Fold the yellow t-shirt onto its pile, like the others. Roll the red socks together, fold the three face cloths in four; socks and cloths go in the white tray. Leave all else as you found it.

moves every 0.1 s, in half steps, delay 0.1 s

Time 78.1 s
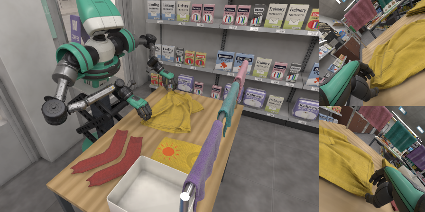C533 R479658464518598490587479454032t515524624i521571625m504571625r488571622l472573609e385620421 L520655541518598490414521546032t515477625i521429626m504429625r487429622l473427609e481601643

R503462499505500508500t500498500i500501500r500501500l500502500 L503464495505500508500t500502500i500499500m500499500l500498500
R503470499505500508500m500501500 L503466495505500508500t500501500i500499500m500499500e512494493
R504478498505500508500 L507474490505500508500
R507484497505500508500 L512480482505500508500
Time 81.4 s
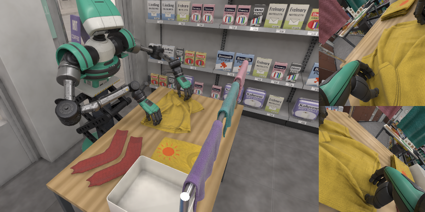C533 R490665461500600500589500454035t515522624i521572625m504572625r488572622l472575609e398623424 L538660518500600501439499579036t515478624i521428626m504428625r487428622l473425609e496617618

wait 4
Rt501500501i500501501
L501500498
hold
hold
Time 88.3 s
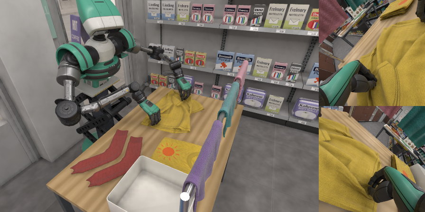C533 R490665461500600500589500454000t517543621i521558624m504558624r488556622l472558609e397624424 L539662518499600500439499579000t514457625i522450626m504451625r487453622l472451609e496618617

L500498500
R500498500 L500496500
R500494500 L500494500
R500492500 L500492500
R499492502 L499490502i498509496
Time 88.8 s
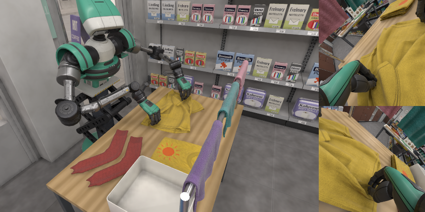C533 R490665461500600500589500454000t517543621i521558624m504558624r488556622l472558609e397624424 L539661518499600500439499579000t514457625i522450626m505451625r487453622l472451609e496618617

R497490501 L497488501
R497488501 L496484502
R497484501 L495478504501498498500
R495480504 L491472506501496498500
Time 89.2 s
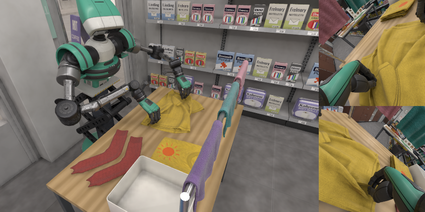C533 R490663461500600500589500454000t517543621i521558624m504558624r488556622l472558609e398623424 L538658518499600500439500579000t514457625i521449626m504451625r487453622l472451609e496617618

R492474505 L488468507500494500500t501496498i500503499m499500500r500496500l500496500
R490472505e502486494 L485464509500494500500t501498499i500502499m500499500
R490472505 L485460509500494500500t501499499i500501500m500499500
R491474503 L486462510500494500500t500497499i500502499
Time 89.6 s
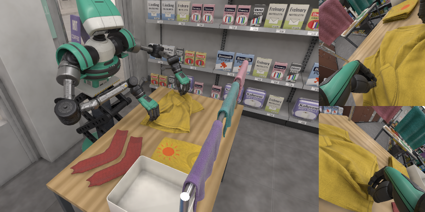C533 R489658462500600500589500454000t517543621i521558624m504558624r488556622l472558609e398621423 L536652520500600500436500577000t515458625i521448626m504450625r487450622l472448609e496615619

R491478503 L487468509500494500500t500496499i500503499m500501500
R493482503 L491476506500494500500
R496488502 L493482503
R499492502
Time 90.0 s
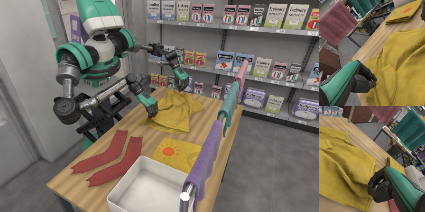C533 R487653463500600500588500453000t517543621i521558624m504558624r488556622l472558609e398620422 L533646521500600500433500574000t514458625i522448626m504450626r487449622l472447609e496613621

R499496502 Lt501497499
hold
hold
Lt500497499
hold
hold
hold
Lt501496499i499503499m500500499
hold
hold
Lt501496499
Lm500501500
hold
Li500503499
Lt500497499
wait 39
L500500500
L501502498t500498499i500502499m500500499l500499500
L505508496500502500500t500505500i500494501m500494500r500494500l500495500
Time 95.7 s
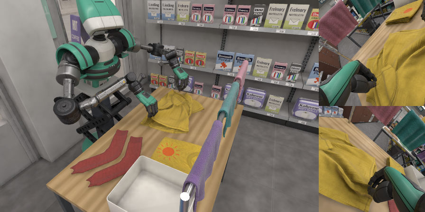C533 R487653463500600500589500454000t517543621i521558624m504558624r488556622l472558609e398620422 L533645521500600500433500574000t514458625i522448626m504450625r487449622l472447609e496613621

L509512494500504500500t500503500i500498500m500497500r500497500l500497500
L511514490500506500500t501507500i500491501m500492501r500492500l500494500
L511516490500506500500t501502500i499500499m500498500r500499500l500498500
L513518491500506500500t500506500i499495499m500493500r500494500l500494500
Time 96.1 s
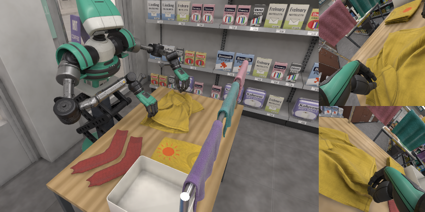C533 R487653463500600500589500454000t517543621i521558624m504558624r488556622l472558609e398620422 L535648520500600500435500576001t515461625i522444626m504445625r487444622l472443609e497614620

L513520491500506500500t500502500i499500499m500499500r500499500l500498500
L510520492t500507500i500494500m500494500r500493500l500493500
L509522494500504500500t500502500i500498500m500498500r500498500l501498500
L508520495500504500500t500507500i500493500m500493500r500493500l501493500
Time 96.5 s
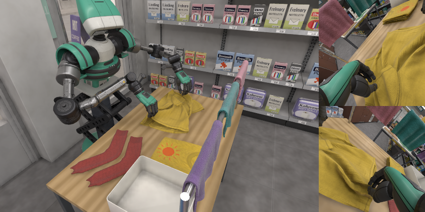C533 R487653463500600500589500454000t517543621i521558624m504558624r488556622l472558609e398620422 L537652518500600501438500578010t515466625i521441625m504440625r487440622l472438610e497615618

L505520496t500501500i500498500m500498500r500499500l500498500
L501520498t500507500i500493500m500494500r500494500l500493500
L500520500t500502500i500499500m500499500r500499500l500498500
L500522500t500507500i500493500m500493500r500493500l500493500
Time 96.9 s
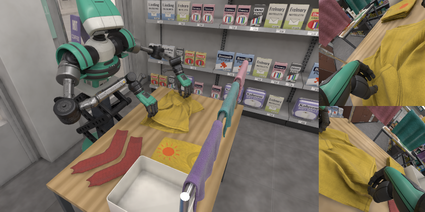C533 R487653463500600500589500454000t517543621i521558624m504558624r488556622l472558609e398620422 L538656518500600501439499579021t515471625i521435625m504435625r487435622l472433610e497617617

L500524500t500501500i500499500m500498500r500498500l500499500
L498522499t500506500i500494500m500494500r500493500l500494500
L498520499t500502500i500499500m500499500r500499500l500499500e500500504
L499516502t500505500i500495500m500496500r500496500l500495500
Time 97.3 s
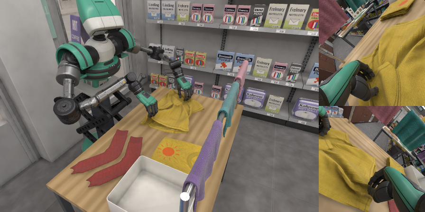C533 R487653463500600500589500454000t517543621i521558624m504558624r488556622l472558609e398620422 L538661517500600501439500579030t515476625i521431625m504430625r487430622l472428610e496618617

L501510503m500497500
hold
L500504500i500498500m500497500
hold
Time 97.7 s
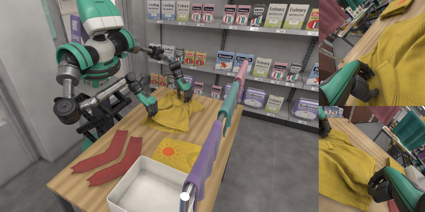C533 R487653463500600500589500454000t517543621i521558624m504558624r488556622l472558609e398620422 L538663518500600500439500579038t515480624i521427625m504427625r487426622l472423610e496618617

Lt501502500m500497501
Li500498500
Lm500497501
Lm500497501
hold
Lt500499500m500499501r500504499l500504500
Lt500494499i500502500m500501500r500505499l500506500
Lt500490499i500505500m500502500
Lt501488498i500506499m500502500
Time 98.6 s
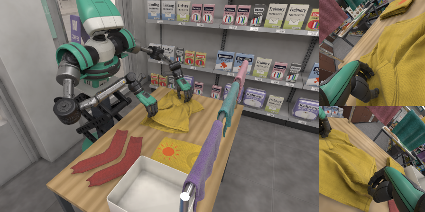C533 R487653463500600500589500454000t517543621i521558624m504558624r488556622l472558609e398620422 L538663517500600500439500579036t515478624i521427625m504427625r487429621l472427610e496618617

Li500506499m500503500r500502500l500502500
Lt500493499i500505499m500504500r500503500l500503500
Li500504500r500504500
Lt500496499i500503500m500503500l500503500
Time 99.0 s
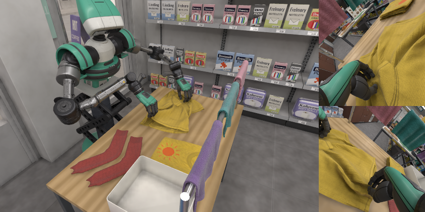C533 R487653463500600500589500454000t517543621i521558624m504558624r488556622l472558609e398620422 L539663517500600500439500579020t516467623i521433624m504431624r487432621l472431610e496618617

Lt500496499i500503500m500503500r500503500l500503500
Li500503500m500503500r500503500l500503500
Li500503500m500503500l500503499
Lt500498500r500502500
Lt500498500i500503499m500502500r500502500l500502500
Lt500497500m500502500l500502500
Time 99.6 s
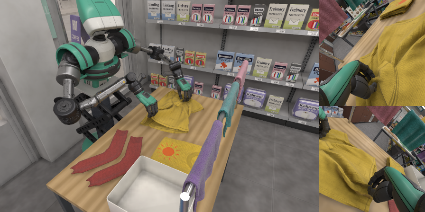C533 R487653463500600500589500454000t517543621i521558624m504558624r488556622l472558609e398620422 L538663517500600500439500579012t516463622i521437624m504435624r487437621l472436609e496618617

Li500503500m500503500r500502500
hold
Lt500498500i500502500r500502500l500502500
Lt500497499i500502499m500503500r500503500l500502500
Li500502499l500502500
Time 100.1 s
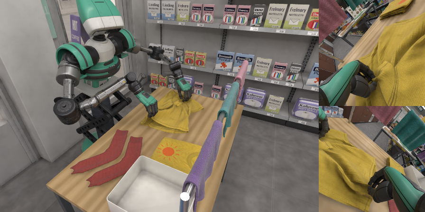C533 R487653463500600500589500454000t517543621i521558624m504558624r488556622l472558609e398620422 L538663517500600500439500579006t516460622i521440624m504437624r487440621l472438609e496618617

Li500502500
Ll500501500
hold
Lt500498500i500502499m500501500r500501500l500501500
hold
L499500502i500502499m500502500
L499498502i500502500l500501500
L499496502t501497499
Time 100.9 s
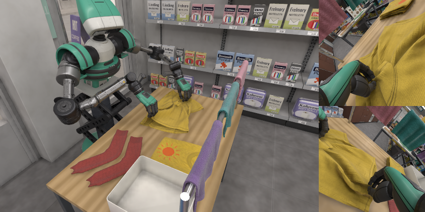C533 R487653463500600500589500454000t517543621i521558624m504558624r488556622l472558609e398620422 L538663517500600500439500579003t515459622i521442624m504440624r487443621l472441609e496618617

L500492500i500503500r500501500
L500488500m500501500l500501500
L500486500
L498482503t501497500i500503499m500502500r500501500
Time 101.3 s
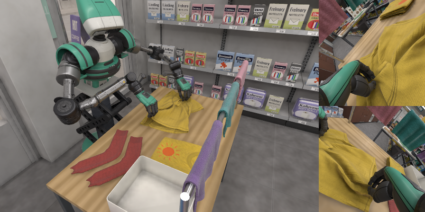C533 R487653463500600500589500454000t517543621i521558624m504558624r488556622l472558609e398620422 L538662518500600501439499579001t516458621i521443624m504441624r487444621l472442609e496618617

L495478504l500501500
L490470508500498500500r500501500
L486462510500496500500t500496499i499504499m500502500r500502500l500502500
L482456512500494500500
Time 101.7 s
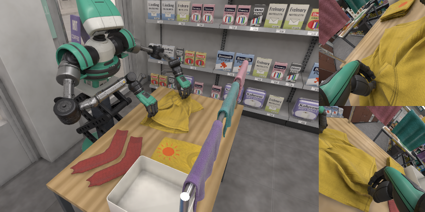C533 R487653463500600500589500454000t517543621i521558624m504558624r488556622l472558609e398620422 L537658518500600501439500579000t516457622i521443624m504442625r487445621l472443609e496616618

L481454511500492500500
L481454511500492500500t501495498i500505498m500502499r500501500l501501500
L481456511500494500500
L484464511500496500500
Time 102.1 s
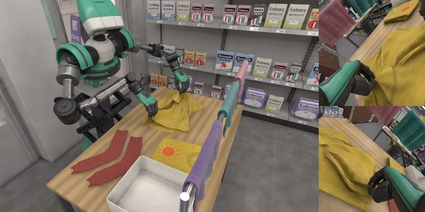C533 R487653463500600500589500454000t517543621i521558624m504558624r488556622l472558609e398620422 L534649521500600500435500576000t515457622i521443625m504443625r487446621l472444609e496613621

L487474509500496500500i500505499
L493484503
hold
L500498500
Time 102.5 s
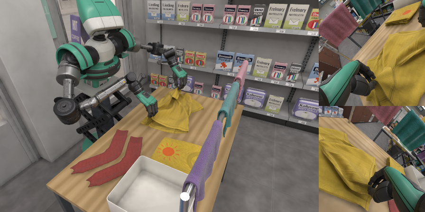C533 R487653463500600500589500454000t517543621i521558624m504558624r488556622l472558609e398620422 L531643523500600500433500574000t515457622i521443625m504443624r487447621l473445609e496611622

Lr500501500l500501500
hold
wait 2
L496498502500498500500
R497498501 L492496505
